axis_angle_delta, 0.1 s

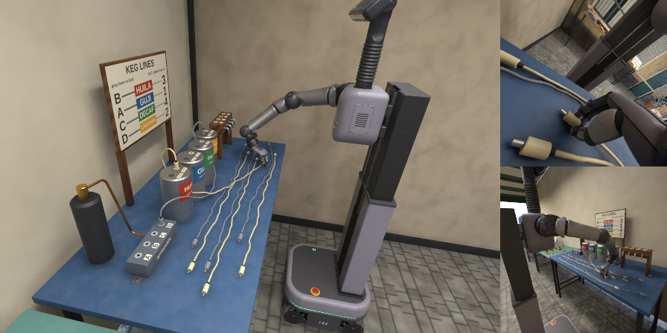R 432 -211 15, -7 -6 -100, -91 41 4, 9, tips 12 27 105, 20 50 106, 5 48 105, -9 35 47. Base. Camera 293 1119 726, 14 -87 -48, -98 -18 5

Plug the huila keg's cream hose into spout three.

position: 0.0 0.2 1.8; rotation: -0.58 -0.67 -0.46 2.2; gripper: 0.0; thumb: 0.2 1.6 -0.5; index: -0.2 -0.9 -0.3; middle: 0.0 -0.6 -0.3; ring: 0.0 0.0 0.0
base: 0.0 0.0 0.0
